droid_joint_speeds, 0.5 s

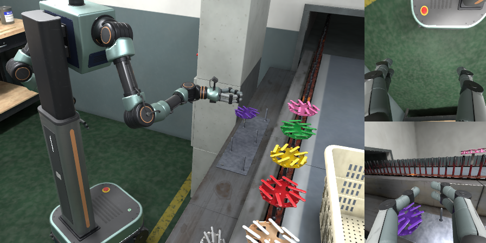R joints -13 29 108 121 60 -4, 498 -542 1039, 62 -78 0, -78 -62 0, 22, tips 0 -20 146, 12 19 146, -12 19 146. L joints -46 8 94 2 -42 4, 99 304 618, 10 7 -99, -99 3 -10, 126, tips 0 75 146, 12 -74 147, -12 -74 147. Torso joints 778. Base. Camera -669 -1293 1714, 62 59 -52, 70 -72 3

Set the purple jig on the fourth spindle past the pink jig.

[0.00, -0.01, 0.01, -0.01, 0.00, -0.01, 0.83, 0.000, 0.000, 0.000, 0.000, 0.000, 0.000, 0.000, 0.000, 0.000, 0.00, 0.01, -0.01, 0.01, 0.01, 0.00, 0.00, 0.000, 0.000, 0.000, 0.000, 0.000, 0.000, 0.000, 0.000, 0.000, 0.000, -0.002, -0.001, 0.001]
